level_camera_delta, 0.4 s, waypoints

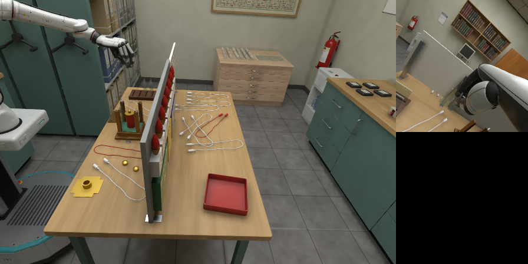R -372 454 1298, 41 91 -3, 91 -41 2, 0, tips 21 55 176, 34 76 178, 8 75 178, -14 60 80, -31 59 73. Base. Camera 753, 3 57 82, 100 -6 0

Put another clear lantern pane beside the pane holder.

R450525630498499475500t501514495i499495498m500492496r500500500l501500500 B500500500
